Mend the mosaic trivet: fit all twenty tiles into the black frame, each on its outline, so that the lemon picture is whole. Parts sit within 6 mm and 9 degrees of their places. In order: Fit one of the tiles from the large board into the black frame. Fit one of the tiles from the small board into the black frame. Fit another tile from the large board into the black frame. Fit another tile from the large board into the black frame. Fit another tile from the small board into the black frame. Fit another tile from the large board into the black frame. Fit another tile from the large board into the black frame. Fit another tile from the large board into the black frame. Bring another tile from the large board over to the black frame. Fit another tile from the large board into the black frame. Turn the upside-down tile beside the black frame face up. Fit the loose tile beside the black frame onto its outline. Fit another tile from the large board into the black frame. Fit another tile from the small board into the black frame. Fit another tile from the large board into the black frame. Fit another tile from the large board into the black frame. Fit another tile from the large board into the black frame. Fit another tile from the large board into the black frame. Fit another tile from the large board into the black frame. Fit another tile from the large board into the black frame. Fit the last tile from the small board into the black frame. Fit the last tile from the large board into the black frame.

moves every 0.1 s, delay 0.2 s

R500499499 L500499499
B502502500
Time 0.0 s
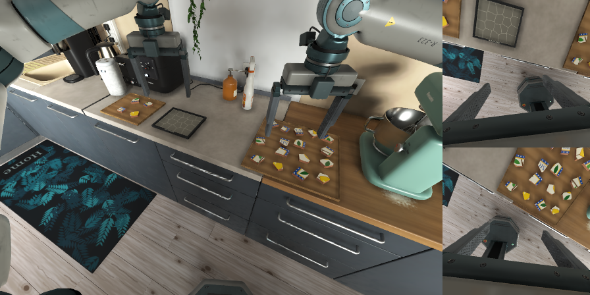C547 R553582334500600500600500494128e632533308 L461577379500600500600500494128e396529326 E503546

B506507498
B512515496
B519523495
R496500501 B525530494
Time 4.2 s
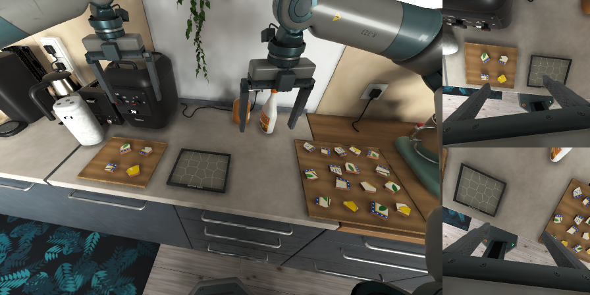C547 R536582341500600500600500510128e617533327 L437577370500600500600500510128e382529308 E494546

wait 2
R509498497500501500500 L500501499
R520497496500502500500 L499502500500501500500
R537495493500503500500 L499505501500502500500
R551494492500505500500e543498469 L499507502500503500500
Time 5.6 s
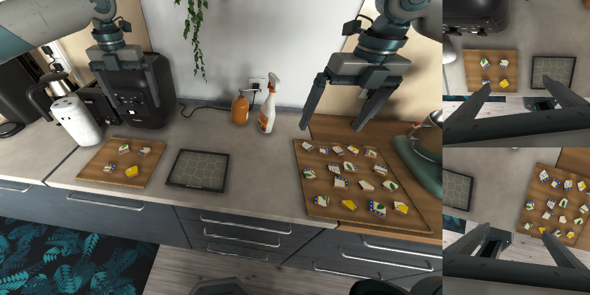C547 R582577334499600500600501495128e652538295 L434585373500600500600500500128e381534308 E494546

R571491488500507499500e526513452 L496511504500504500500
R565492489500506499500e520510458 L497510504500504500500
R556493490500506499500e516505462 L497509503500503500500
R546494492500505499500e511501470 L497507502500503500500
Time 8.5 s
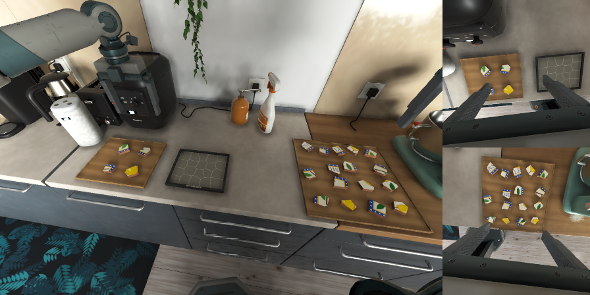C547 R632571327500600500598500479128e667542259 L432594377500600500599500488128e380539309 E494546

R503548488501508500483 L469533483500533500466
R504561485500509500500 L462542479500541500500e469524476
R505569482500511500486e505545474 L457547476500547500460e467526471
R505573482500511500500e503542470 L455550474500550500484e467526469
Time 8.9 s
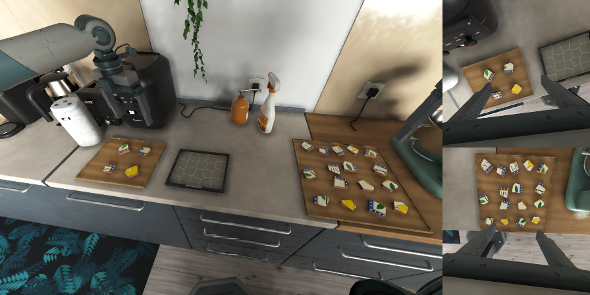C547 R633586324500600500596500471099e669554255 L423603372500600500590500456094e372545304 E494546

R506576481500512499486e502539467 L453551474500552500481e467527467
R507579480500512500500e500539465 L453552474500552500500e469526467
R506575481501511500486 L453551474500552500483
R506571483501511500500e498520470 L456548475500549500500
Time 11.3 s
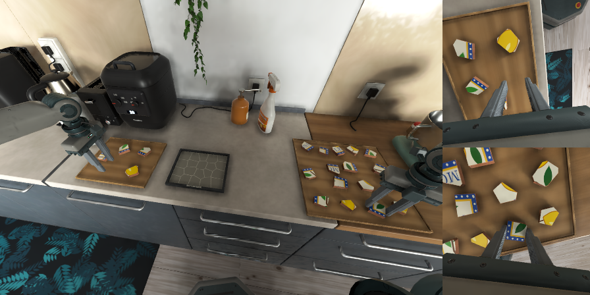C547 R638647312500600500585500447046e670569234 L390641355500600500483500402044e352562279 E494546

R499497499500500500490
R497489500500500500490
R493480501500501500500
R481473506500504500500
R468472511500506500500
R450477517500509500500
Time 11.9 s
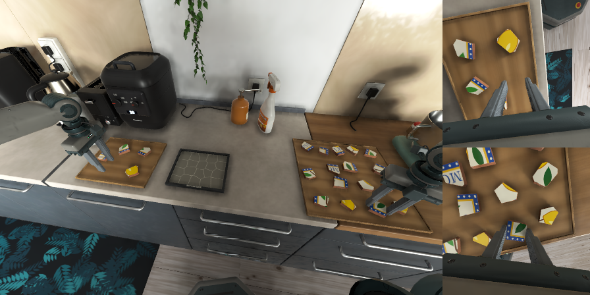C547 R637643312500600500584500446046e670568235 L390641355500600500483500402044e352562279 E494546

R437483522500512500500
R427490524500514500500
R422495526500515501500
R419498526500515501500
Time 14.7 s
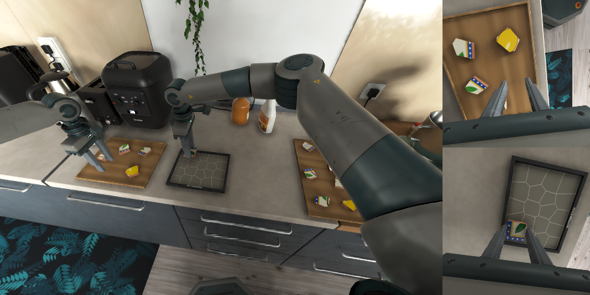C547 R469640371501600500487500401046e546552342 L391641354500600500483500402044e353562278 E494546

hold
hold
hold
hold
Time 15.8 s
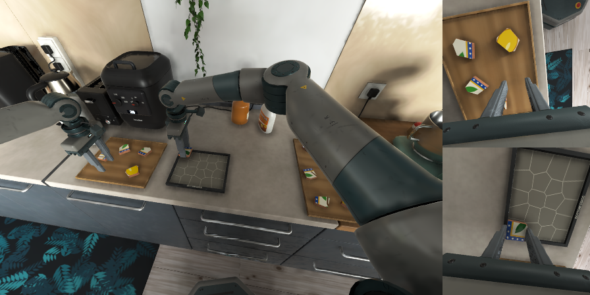C547 R466642373500600500485500401046e544553342 L391641354500600500483500402044e353562278 E494546

hold
R501501499 L496499505500502500500
R500505499 L489499513500503500500
R500509499 L479499525500505500500
R500510500 L472499534501506500500
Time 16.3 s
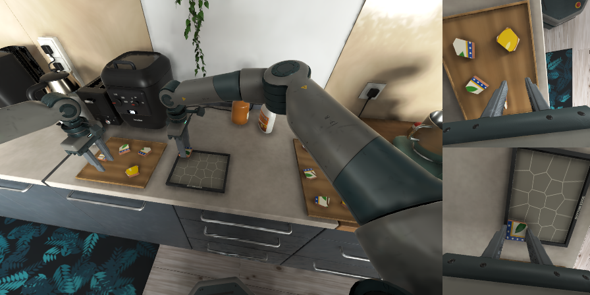C547 R466642373500600500485500401046e544553342 L389641356500600500481500402044e353562279 E494546

R500509500 L471498536501506501500
R499507501 L475498531501505501500
R499504500 L483498521
L490498512
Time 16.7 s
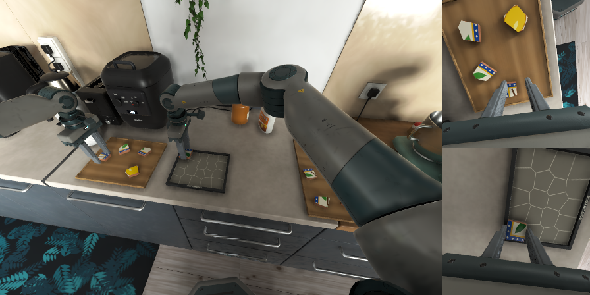C547 R466646373500600500485500401046e543555342 L380641367501600500475500403044e357563285 E494546

hold
hold
hold
L501499499
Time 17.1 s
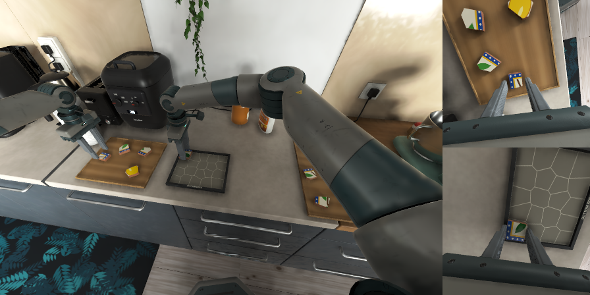C547 R466646374500600500485500401046e542556342 L377641370500600500474500403044e358563287 E494546

hold
hold
hold
hold
L503498499
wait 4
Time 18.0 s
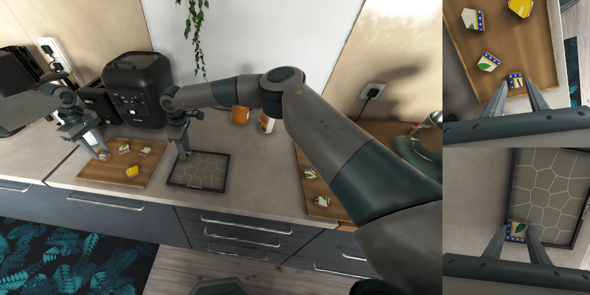C547 R466646374500600500485500401046e542556342 L378641370500600500474500403044e358563287 E494546

L501507499500501500500
L501515499
L501517499e505507507
L501512500
hold
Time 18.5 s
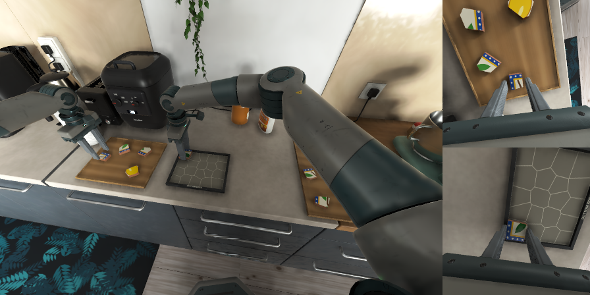C547 R466646374500600500485500401046e542556342 L378644370500600500473500404044e359565288 E494546

R501499499500500500510 L502501499500500500460
R501499499500500500506 L502499499500500500460
L501499499500500500461
L501499499
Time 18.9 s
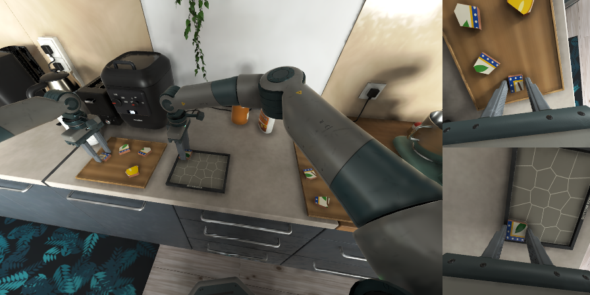C547 R466646374500600500485500401056e542556342 L378647370500600500473500404033e359565288 E494546

R502498499 L501497499
R504490498 L503489499
R508480497 L508480499
R520473495501499500500 L521472499
R536472492500497500500 L536471498500499500500
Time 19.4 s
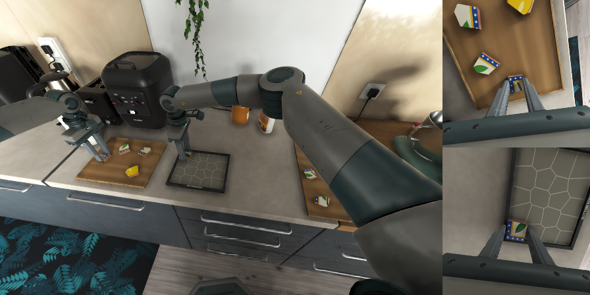C547 R466646374500600500485500401052e542556342 L378646370500600500473500404032e359565288 E494546

R555477489500496500500 L555476498e512490517
R569483486500495500500e568480503 L570482498500498500500
R579490483500494500500e575484500 L580489498500498500500
R585495482499494500503e580487495 L586494498500498500500
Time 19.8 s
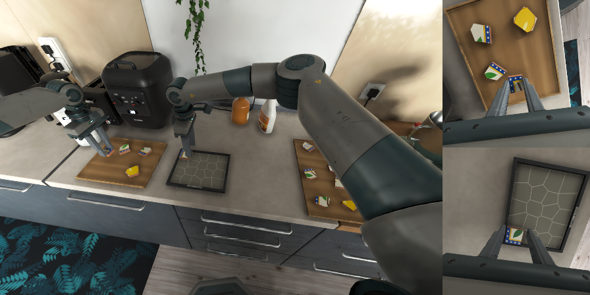C547 R478637371500600501488501401052e560547344 L390637370500600500474500403032e361560291 E494546

R588498481499494500500 L587498497500498500500
R589499481499494500500 L588499497500498500500
R589499480499493500500 L588499497500497499500
R589500480499493499500 L589498497
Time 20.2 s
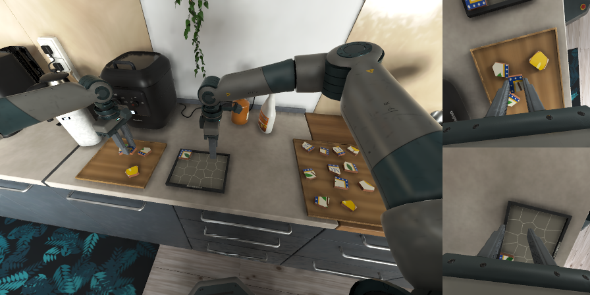C547 R505635366500600501495501400055e587543341 L417636370499600500476500403032e370560301 E494546

R589500480499493499500e577498469 L589499497500498499500e550503540
R588500481499494499500e575499463 L589499497500498500500e557501538
R588499481500494499500e574500458 L588499497500498500500e560501539
R588500481500494499500e572504453 L588499498500498500500e562503535
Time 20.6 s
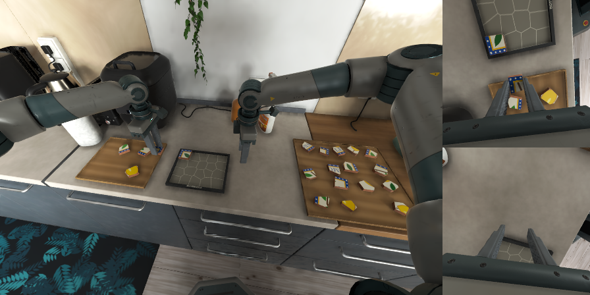C547 R533635360500600501503501400055e614542331 L446636369500600500479500402032e385561314 E494546

R588500481500493499500e568506448 L588500498500498499500e567504532
R586503481499493499500e564509445 L587502498500497499500
R581506482499494500500e555512446 L582505497
R573509483499495499500e546512450 L574509497501498500500
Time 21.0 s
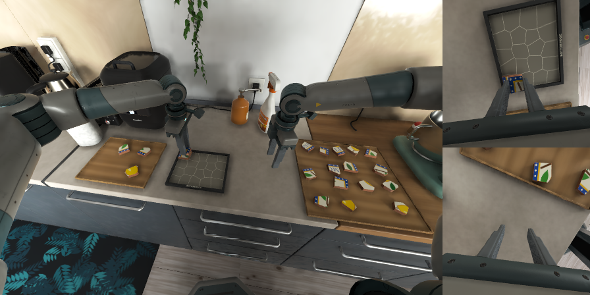C547 R562635354500600501510501401055e638543313 L475636369500600500481500402032e406562325 E494546

R561510486500496499500e536513457 L561511498
R547511489500496499500e525511467 L548512498501499499500
R532509492e516508478 L531509499500499499500
R518506495 L518507498
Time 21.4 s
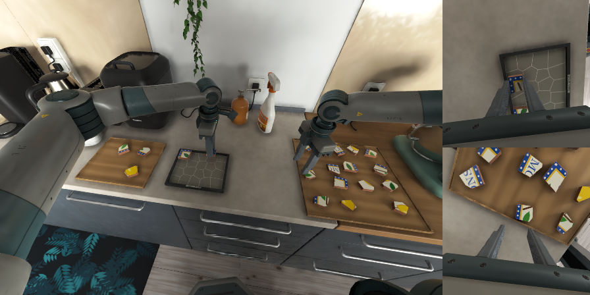C547 R586639349499600500516501401055e651548297 L499639369499600500484500401032e424564330 E494546

R508502497 L508502499
hold
hold
hold
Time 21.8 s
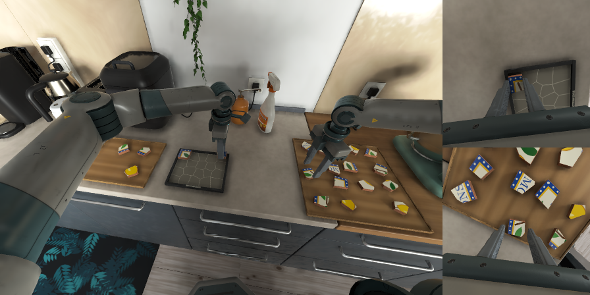C547 R592641348500600500518500402055e654549294 L506641368500600500484500401032e429565331 E494546

hold
hold
R498498499 L498499499
R497498499 L497499499
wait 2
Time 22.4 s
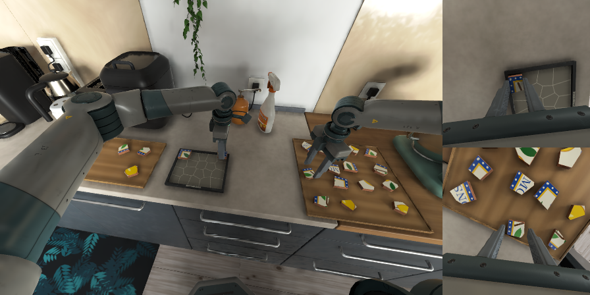C547 R592641348500600500518500402055e654548294 L506641368500600500484500401032e429565331 E494546

hold
L499499498
hold
R499500498
R498507498 L498503499
R496515497 L498506499
R496517497 L498510499
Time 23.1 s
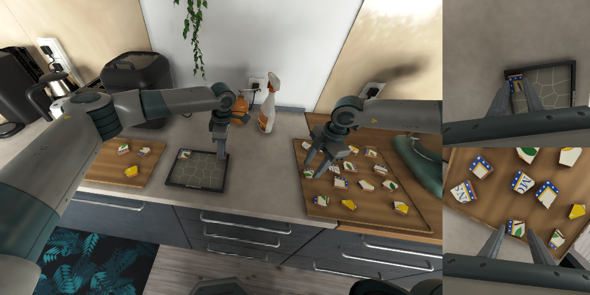C547 R592641348500600500518500402055e654549294 L505641368500600500484500401032e429566331 E494546

R497513498 L499511499501501500500
L500510500
L501508500
R499499499 L501504500500500500500
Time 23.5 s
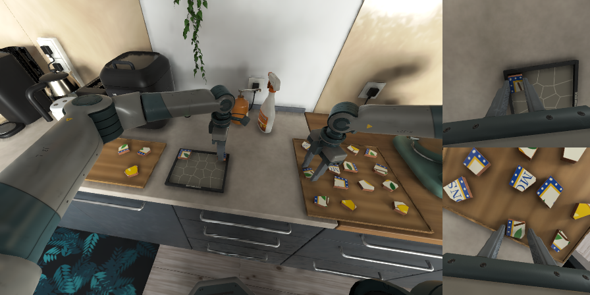C547 R591646347500600500518500402055e653551295 L505644368500600500484500401032e429568330 E494546

hold
hold
R499499499500500500460
R499499499500500500460
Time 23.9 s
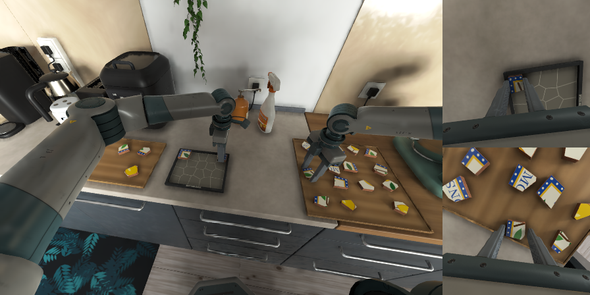C547 R591646347500600500518500402055e653551295 L505646369500600500484500401032e430569331 E494546

R499498499500500500460
R499498499500500500490
R499498499500500500490
R499499499500500500490
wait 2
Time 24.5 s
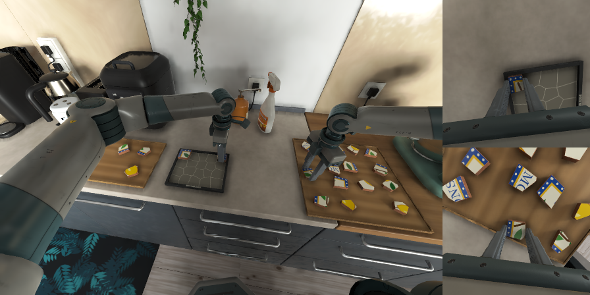C547 R591646347500600500518500402045e653551295 L505646369500600500484500401032e430569331 E494546

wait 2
R497489499 L499499499500500500510
R493479499500498500500 L499498499500500500505
R480472501500495500500 L497490499
R464471502500490500500e483484523 L493480499500499500500
R445476505500485499500e470483539 L480473501500496500500
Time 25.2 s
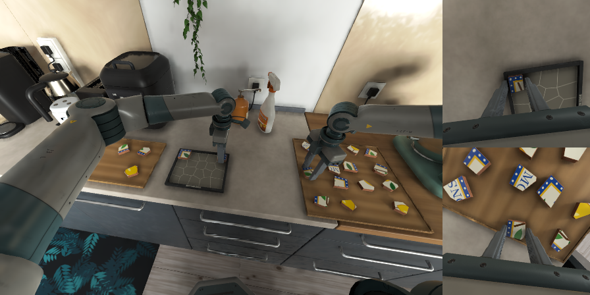C547 R590643347500600500519500402045e653549296 L505646369500600500484500401037e429568331 E494546

R431482506500481499500e458484550 L465473503500493500504
R421491507500479500500e446489557 L446478506500490500500
R415495508500477500500e439491558 L433483507500488499508
R412498508500476501500e433493556 L423490508500486499500
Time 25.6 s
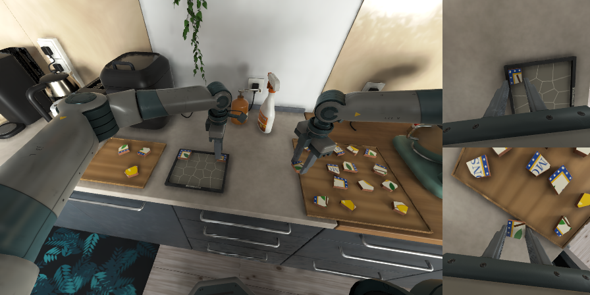C547 R573636349501600500535500406045e640544311 L498639370499600500488500401041e421564330 E494546

R412498507500476501500e429495552 L418495508500485500503
R412499507500476501500 L415498509500485500500
R412499507501476501500 L414499509500485501504
R412499507501476501500 L414499509500485500500e451499475
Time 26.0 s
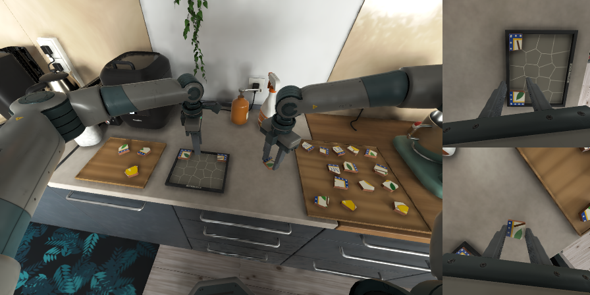C547 R545635352501600500559499419045e618541328 L474635373500600500504500400048e401562323 E494546

R411498508501476501500 L414499509500484500503e453497473
R412499508500476500500 L414499509500484500500
R412499508500476500500e414508521 L414499509500484501500
R413500508501476501500e416508515 L414500509500484501500
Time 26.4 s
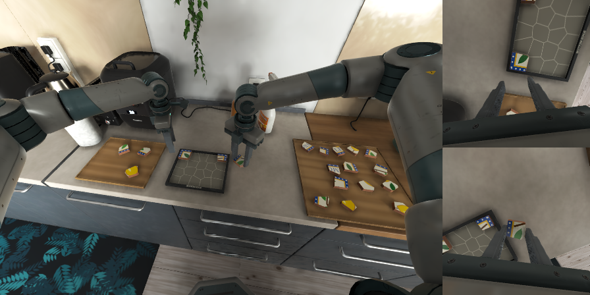C547 R516635355500600500579500438045e592543340 L446636376501600500522500402055e385561314 E494546

R414502507501476501500 L416501509500485501500
R419506507501477501500 L421505508500485500500
R426509507501479501500 L428508508500487500500
R439511506501483501500 L440511506500489501500
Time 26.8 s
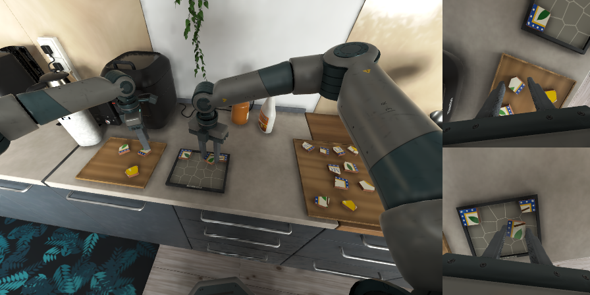C547 R487636358501600499593499462045e564546344 L418636380500600500539500408055e374562305 E494546

R453512505501486501500 L453511505501491501500
R470509503501491501500 L470508503501494501500
R483506502501495501500 L482505501
hold
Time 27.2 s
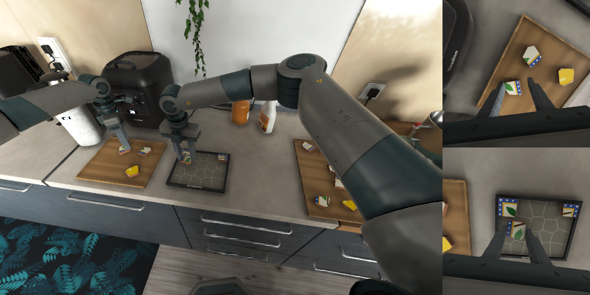C547 R467640360501600500598499481045e547551343 L399640382501600500550499413055e371564301 E494546

R498501499500499500500
hold
hold
hold
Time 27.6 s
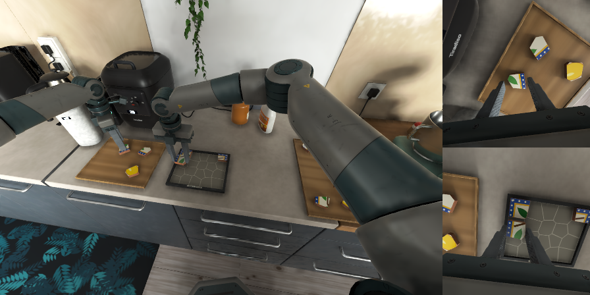C547 R464641361500600500599500484045e545552342 L395641383500600500552500414055e370565301 E494546

hold
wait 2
R503498500 L503498500
R504498500 L504498500
hold
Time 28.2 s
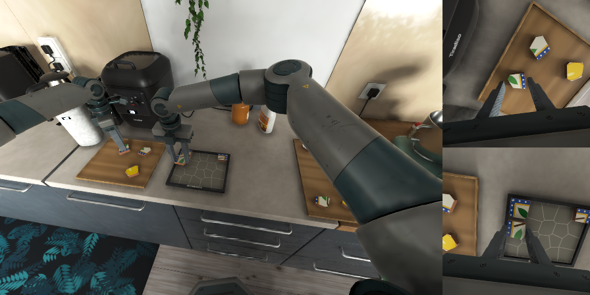C547 R464641361500600500599500485045e544552342 L395641383500600500552500414055e370565301 E494546

R503499499
hold
hold
R500503498
R500507498
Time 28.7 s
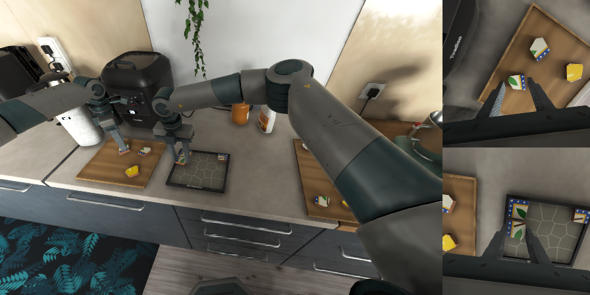C547 R464641361500600500599500485045e545552342 L396641383500600500552500414055e370565301 E494546

R500511498
R501511499
R500509500
R500507501
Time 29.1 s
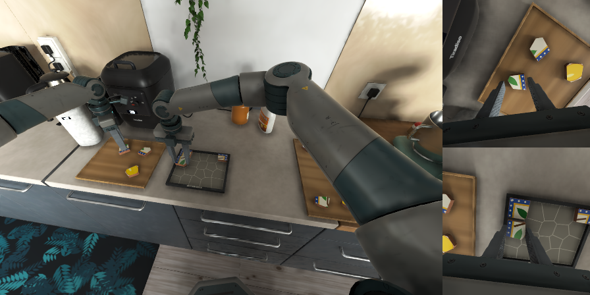C547 R464644361501600500599499485045e544554342 L396641383500600500552500414055e370565301 E494546

hold
R500502500
hold
hold
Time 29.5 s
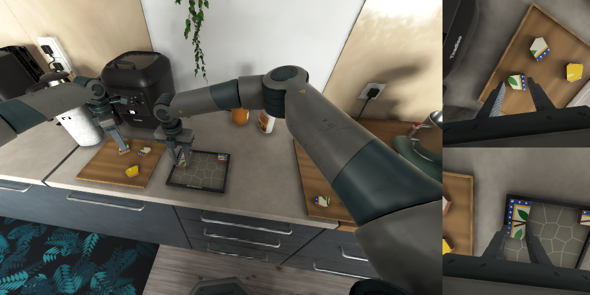C547 R464646361500600500599500484045e544556342 L396641383500600500552500414055e370565301 E494546

hold
R501499499500499500510
R502499499500499500506
R502497499
R504489498
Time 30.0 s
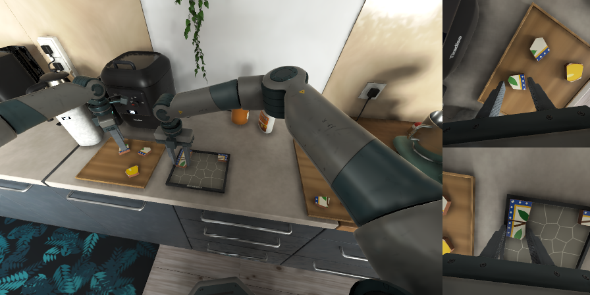C547 R464647361501600500599499485055e544556342 L396641383500600500552500414055e370565301 E494546

R508480498500501501500
R520473496
R535473494500502500500e534479504
R554477491500502500500e551477504
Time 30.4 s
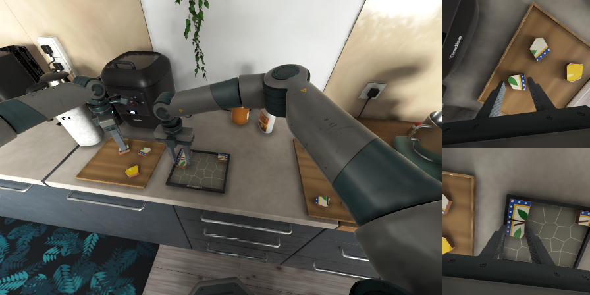C547 R465643361500600500599500485051e547553343 L396641383500600500552500414055e370565301 E494546

R568483489500503500503 Le504497505
R579490487500503500500
R585495486500503500500
R588498485499503499500
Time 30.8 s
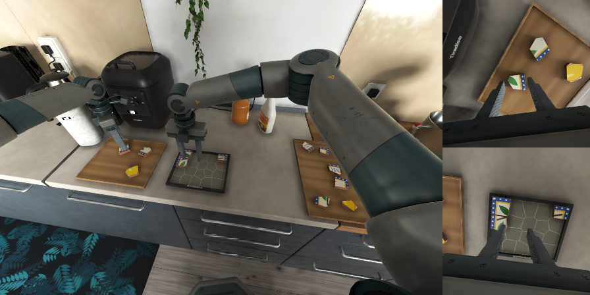C547 R482636358500600501598500482054e567545344 L396641383500600500552500414055e370564301 E494546

R589499485499503499500
R589499485499503499500
R589500485499504500504e581498473
R589500485499504500500e580498467
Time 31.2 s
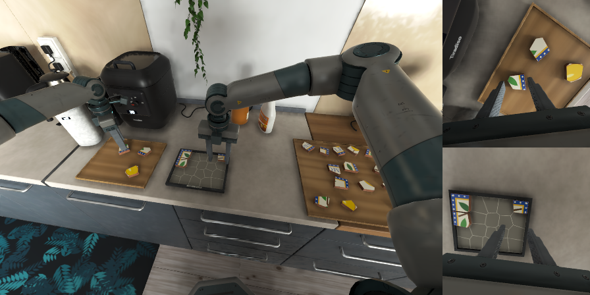C547 R510635354500600501598500479054e594543339 L395641383500600500552500414055e370563301 E494546

R588500485500504500500e579499461
R588500485500503499500e576501456
R588500485500503499500
R588499485499503499500
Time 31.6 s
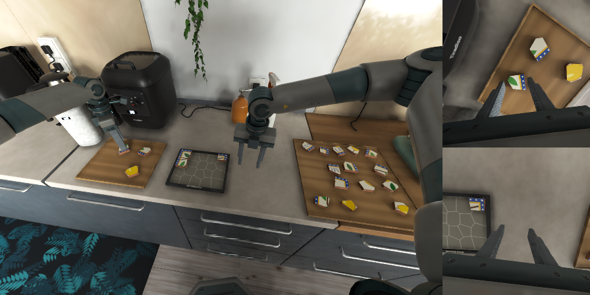C547 R539635350499600501597501475058e621543327 L395641383500600500552500414055e370563301 E494546

R587499486499504499500
R587500486499504499500e560509438
R587500485500504499500e555510434
R587500485500503499500e550510431
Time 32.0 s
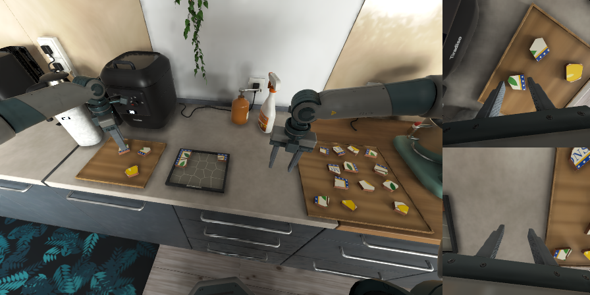C547 R567635345499600500596501471058e645545307 L395641383500600500552500414055e370563301 E494546

R586502485500503499500
R581506487500503499500
R574509488500503499500
R562511490500503499500
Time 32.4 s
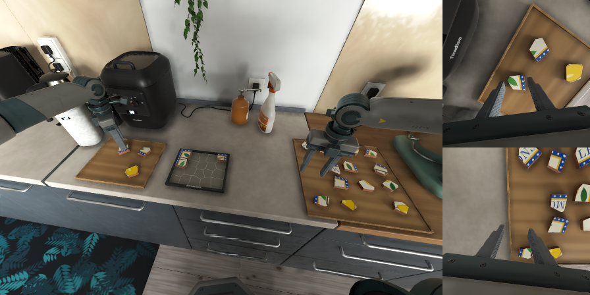C547 R596636341499600500595501468058e660550283 L395641383500600500552500414055e369563302 E494546

R549511492
R533509494
R519506496
R509502497
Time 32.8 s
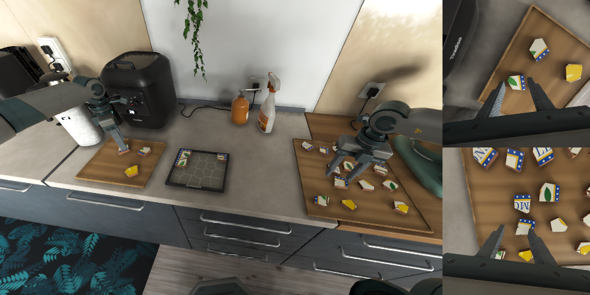C547 R616639338499600500594501465058e666555269 L395640383500600500552500414055e369563302 E494546

hold
hold
hold
hold
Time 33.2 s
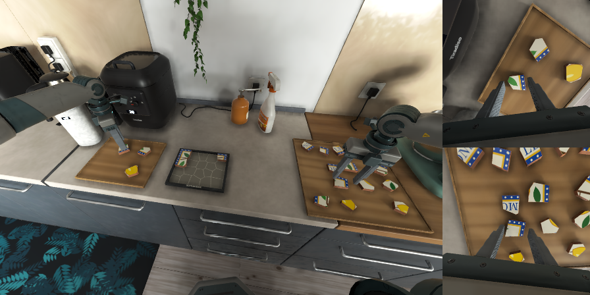C547 R620641337500600500594500465058e667555268 L395641383500600500552500414055e370563302 E494546

hold
R498499500
R497499500
hold
R498499499
hold
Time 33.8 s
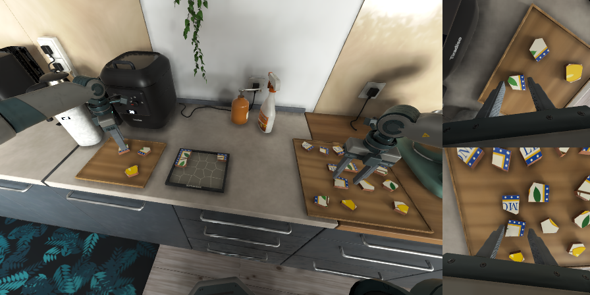C547 R619641337500600500594500465058e666555268 L395641383500600500552500414055e370563302 E494546

hold
R499508498500501500500
R499515498
R500517499
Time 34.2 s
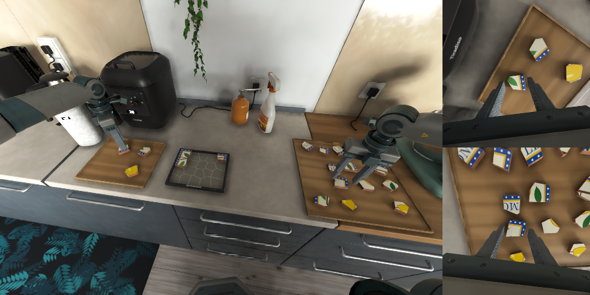C547 R619641337500600500594500465058e666555268 L395640383500600500552500414055e370563302 E494546

R500512499
hold
R499502498500500500460
R499500499500500500460
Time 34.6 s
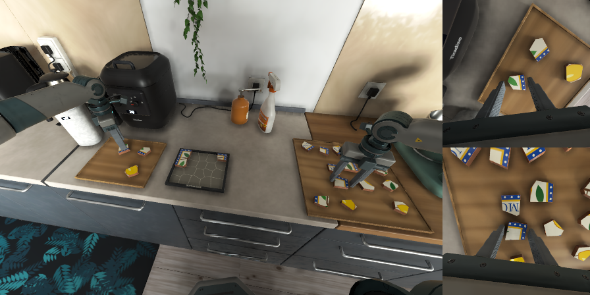C547 R619646337500600500593500464058e666556269 L395641383500600500552500414055e369563302 E494546

R499499499500500500460
R500499499500500500490
R499498499500500500490
R498490499500501500490
R493480499500502500500
R481473499500506500500e497489508
